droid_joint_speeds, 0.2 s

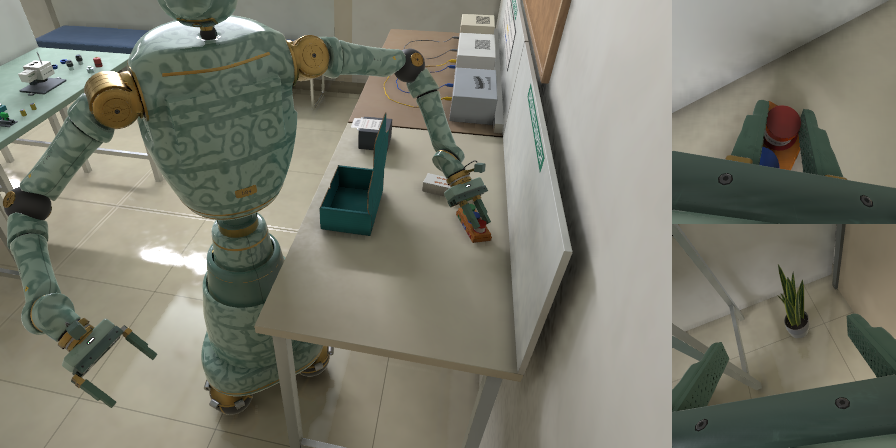R joints 0 53 -9 86 -86 42 -78, 475 -392 55, 66 50 -56, 60 -80 0, 110. L joints 31 81 -77 81 -92 -18 9, 445 576 51, 82 -1 -57, -1 -100 0, 29. Torso joints 379. Base. Camera 1186 -287 919, -68 37 -63, 48 88 -2

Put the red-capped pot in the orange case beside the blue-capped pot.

[0.00, 0.00, 0.00, 0.00, 0.00, 0.00, 0.00, 0.00, 0.00, -0.05, -0.01, -0.06, -0.06, -0.02, 0.07, 1.00, 0.000, 0.000, 0.000, 0.00]
